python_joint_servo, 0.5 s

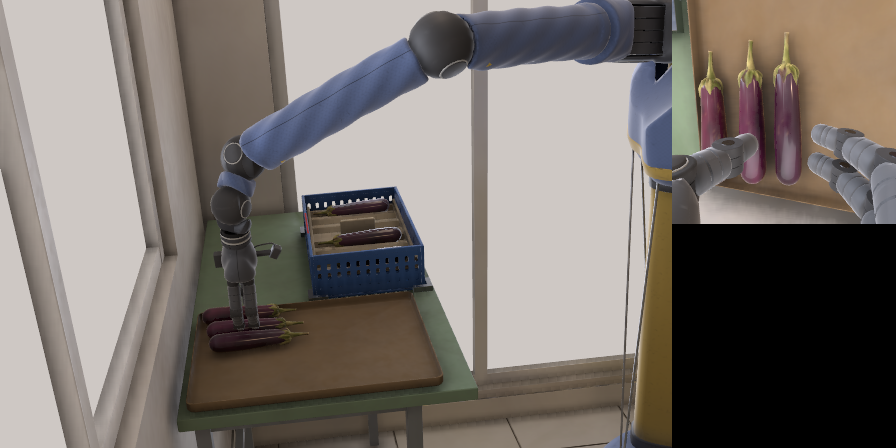R joints 101 33 127 58 48 40 147, 631 -975 952, -20 -7 -98, 91 36 -21, 50, tips 0 -37 177, 15 36 178, -15 35 178. Torso joints 820. Base. Camera 2005 -268 1765, -87 -31 -38, -31 95 -7
arm.servo_j([1.763, 0.573, 2.224, 1.005, 0.838, 0.700, 2.570])
arm.gripper.move(0.050)
arm.move_thumb(0.000, -0.037, 0.177)
arm.move_index(0.015, 0.036, 0.178)
arm.move_middle(-0.015, 0.035, 0.178)
torso.move(0.820)
base.move(0.000, 0.000, 0.000)

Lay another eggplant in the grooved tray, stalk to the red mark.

arm.servo_j([1.749, 0.596, 2.254, 0.949, 0.837, 0.731, 2.586])
arm.move_index(0.015, 0.035, 0.178)
base.move(0.000, 0.000, -0.001)
